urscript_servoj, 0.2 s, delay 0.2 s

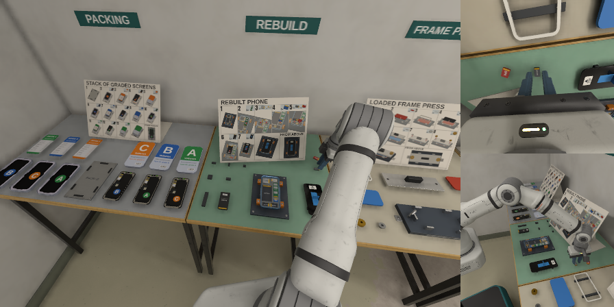R joints 38 58 71 12 56 -116, 605 -372 34, 5 17 -98, -95 32 0, 20. Torso joints 503. Base. Camera 6 138 739, 72 -11 -69, -14 -99 0
servoj([0.6560, 1.0086, 1.2310, 0.2039, 0.9722, -2.0174])
rq_move(208)
set_torso([0.503])
set_base([0.000, 0.000, 0.0000])

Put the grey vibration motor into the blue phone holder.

servoj([0.6499, 1.0325, 1.2313, 0.2078, 0.9472, -2.0178])
